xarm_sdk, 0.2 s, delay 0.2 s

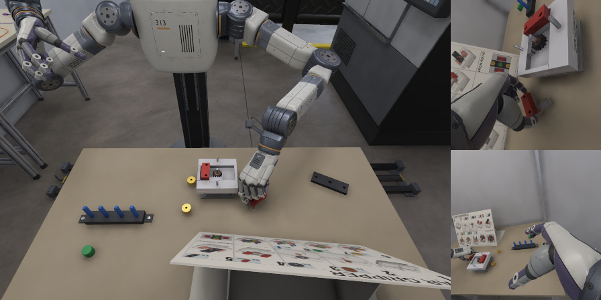R 426 -239 318, 26 74 -62, 96 -27 8, 96, tips 15 -12 123, 24 105 124, 6 106 125, -10 40 67, -22 39 60. L 635 255 30, 27 21 -94, -61 79 0, 36, tips 16 -12 124, 15 -82 125, 6 -43 74, -10 -41 66, -21 -40 59. Camera 980 152 607, -67 2 -74, 2 100 1
right.set_servo_cartesian([425.8, -239.0, 317.8, 172.9, -51.6, 80.0])
right.set_gripper_position(850)
right.move_thumb(15.0, -12.3, 123.0)
right.move_index(23.7, 105.4, 124.3)
right.move_middle(6.1, 106.3, 125.3)
right.move_ring(-10.2, 40.4, 66.6)
right.move_little(-21.6, 39.1, 59.8)
left.set_servo_cartesian([635.3, 254.9, 30.0, 179.8, 19.8, -142.3])
left.set_gripper_position(319)
left.move_thumb(15.6, -11.8, 124.0)
left.move_index(15.3, -82.2, 125.4)
left.move_middle(6.1, -43.3, 74.2)
left.move_ring(-9.8, -40.6, 65.9)
left.move_little(-21.4, -39.5, 59.2)

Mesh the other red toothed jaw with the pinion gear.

right.set_servo_cartesian([425.6, -239.0, 317.9, 172.9, -51.6, 80.0])
right.move_thumb(14.9, -12.0, 123.1)
right.move_index(23.1, 105.6, 124.3)
right.move_middle(5.9, 106.3, 125.3)
right.move_ring(-10.2, 40.4, 66.4)
right.move_little(-20.8, 38.7, 59.4)
left.set_servo_cartesian([635.4, 254.9, 27.0, 179.8, 19.8, -142.3])
left.set_gripper_position(133)
left.move_thumb(15.8, -30.5, 122.1)
left.move_index(16.6, -62.2, 123.0)
left.move_middle(6.1, -43.3, 71.2)
left.move_ring(-9.8, -40.6, 63.0)
left.move_little(-21.4, -39.5, 57.2)
